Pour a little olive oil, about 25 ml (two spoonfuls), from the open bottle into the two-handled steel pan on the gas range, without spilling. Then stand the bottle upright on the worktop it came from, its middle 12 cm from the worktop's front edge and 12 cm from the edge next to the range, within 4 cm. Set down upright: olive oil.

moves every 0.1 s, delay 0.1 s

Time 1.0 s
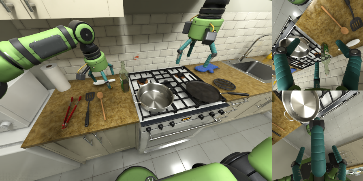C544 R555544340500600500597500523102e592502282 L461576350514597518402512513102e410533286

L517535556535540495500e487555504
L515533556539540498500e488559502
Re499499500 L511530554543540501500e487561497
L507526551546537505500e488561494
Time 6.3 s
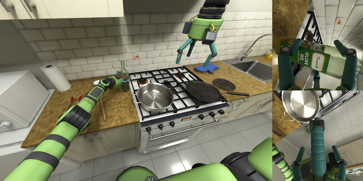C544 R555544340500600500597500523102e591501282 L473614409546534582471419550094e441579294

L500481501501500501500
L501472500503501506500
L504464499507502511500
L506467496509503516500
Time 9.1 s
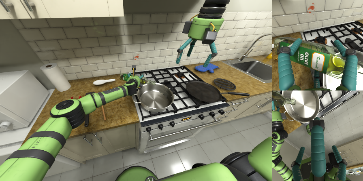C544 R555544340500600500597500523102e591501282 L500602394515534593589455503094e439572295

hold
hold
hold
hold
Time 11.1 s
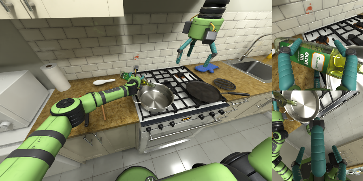C544 R555544340500600500597500523102e591501282 L500602394514535593594465499094e440571296

hold
hold
hold
hold
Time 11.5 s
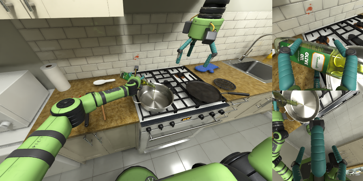C544 R555544340500600500597500523102e591501282 L500602394514534593594465499094e440571296

hold
hold
hold
hold
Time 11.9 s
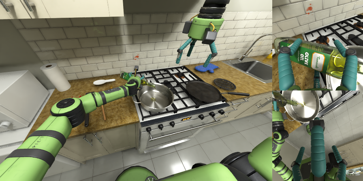C544 R555544340500600500597500523102e591501282 L500602394514534593594465499094e440571296

hold
hold
hold
hold
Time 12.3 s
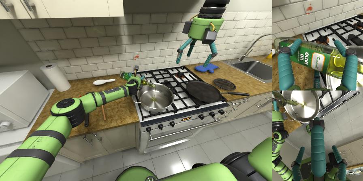C544 R555544340500600500597500523102e591501282 L500602394514534593594465499094e440571296

hold
hold
hold
hold
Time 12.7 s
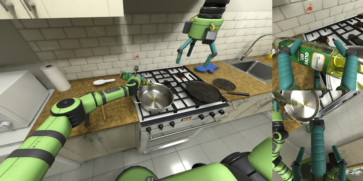C544 R555544340500600500597500523102e591501282 L500602394514534593594465499094e440571296

hold
hold
hold
hold
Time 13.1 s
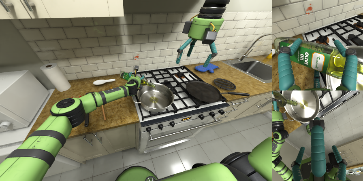C544 R555544340500600500597500523102e591501282 L500602394514534593594465499094e440571296

hold
hold
hold
hold
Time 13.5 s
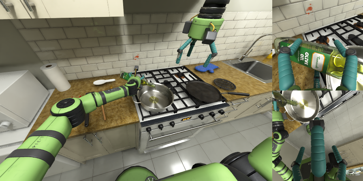C544 R555544340500600500597500523102e591501282 L500602394514534593594465499094e440571296

hold
hold
hold
hold
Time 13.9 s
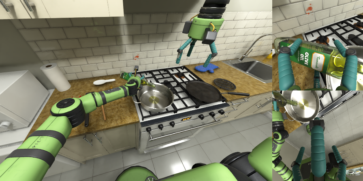C544 R555544340500600500597500523102e591501282 L500602394514534593594465499094e440571296

hold
hold
hold
hold
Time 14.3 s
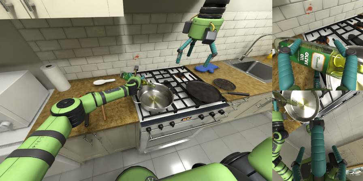C544 R555544340500600500597500523102e591501282 L500602394514534593594465499094e440571296

L500498499499498495500
L499498497499497490500
L495496493498496484500
L489493487497496481500
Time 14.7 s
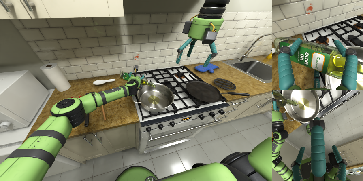C544 R555544340500600500597500523102e591501282 L500602393514535593591460501094e439572295

L483490480497496479500
L478489475496496477500
L475489471496496476500
L474489469496496475500
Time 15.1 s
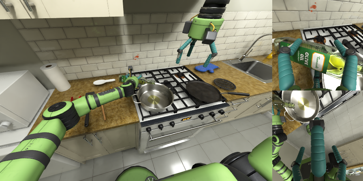C544 R555544340500600500597500523102e591501282 L496600388518535592580440507094e428575293

L473491467495496475500
L473492466495497474500
L472493466494497475500
L472495467494496475500
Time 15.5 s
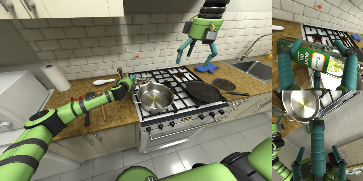C544 R555544340500600500597500523102e591501282 L488598380523535591563424513094e417579288

L473496468493496475500
L475498469493496475500
L477500470493496475500
L478501472492496475500
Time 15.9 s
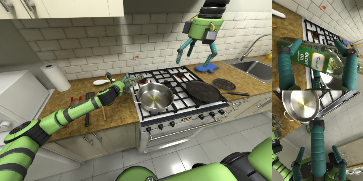C544 R555544340500600500597500523102e591501282 L479597369529535589537410523094e404585277

L480503474492496475500
L481505477491496475500
L484508480491496476500
L486509482491496476500
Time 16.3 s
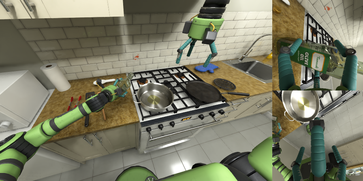C544 R555544340500600500597500523102e591501282 L473599362535534587511406533094e397589268

L489510485491497478500
L491512488491497479500
L494512491491497481500
L495513492492497483500
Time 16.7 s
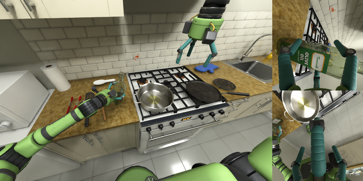C544 R555544340500600500597500523102e591501282 L469602357540534585488410542094e394593262

L496515494493497485500
L497519495494498487500
L498521496496498491500
L499521497497499495500
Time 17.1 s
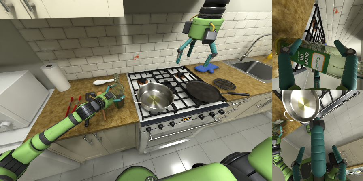C544 R555544340500600500597500523102e591501282 L468607356543534583473417548094e394596258

L499518498
L500513498499500499500
L500507499
hold
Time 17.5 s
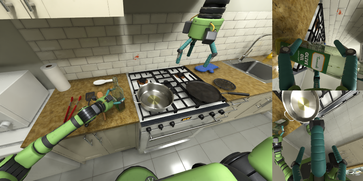C544 R555544340500600500597500523102e591501282 L467613355544535583470419550094e395598257

hold
hold
L500499499500500499510
L501500499
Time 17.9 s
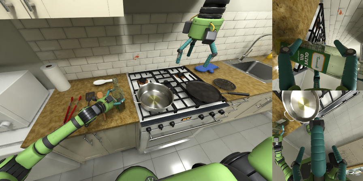C544 R555544340500600500597500523102e591501282 L467614355544534583470419550095e395599256

hold
L497501495
L493496488
L487489476
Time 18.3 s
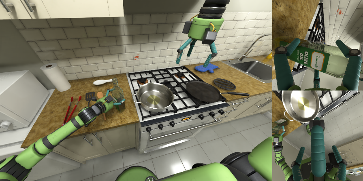C544 R555544340500600500597500523102e591501282 L467613355544534583469419549102e394599256

L481482464
L478476456
L476473454
L479473458
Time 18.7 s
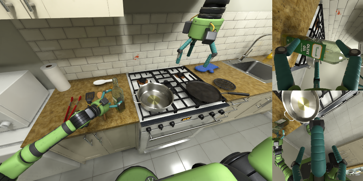C544 R555544340500600500597500523102e591501282 L462608345544534583469419549102e386595246

L483475465
L488481475
hold
hold
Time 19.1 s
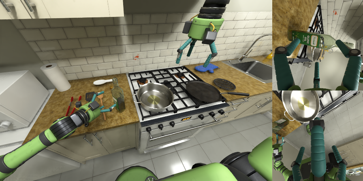C544 R555544340500600500597500523102e591501282 L457601334544534583469419549102e380588239

hold
hold
hold
hold
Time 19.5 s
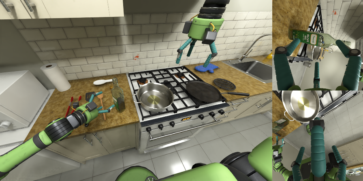C544 R555544340500600500597500523102e591501282 L456600333544534583469419550102e380588238

hold
hold
L499500501
hold
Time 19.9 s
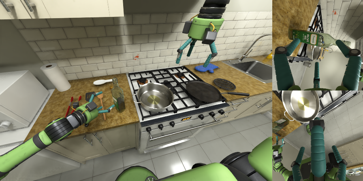C544 R555544340500600500597500523102e591501282 L456600333544534583469419550102e380588239

hold
L500500500
hold
hold
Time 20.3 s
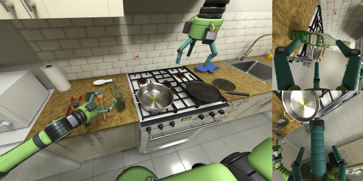C544 R555544340500600500597500523102e591501282 L456600333544534583469419550102e380588239

hold
hold
hold
hold
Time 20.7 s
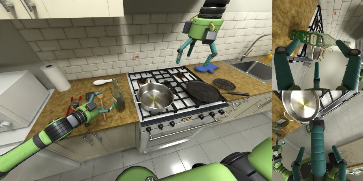C544 R555544340500600500597500523102e591501282 L456600333544534583469419550102e380588239

hold
hold
hold
hold
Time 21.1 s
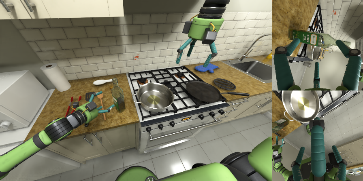C544 R555544340500600500597500523102e591501282 L456600333544534583469419550102e380588239

hold
hold
hold
hold
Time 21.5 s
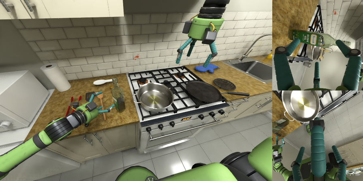C544 R555544340500600500597500523102e591501282 L456600333544534583469419550102e380588239

hold
hold
hold
hold
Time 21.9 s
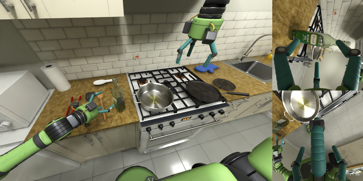C544 R555544340500600500597500523102e591501282 L456600333544534583469419550102e380588239

done
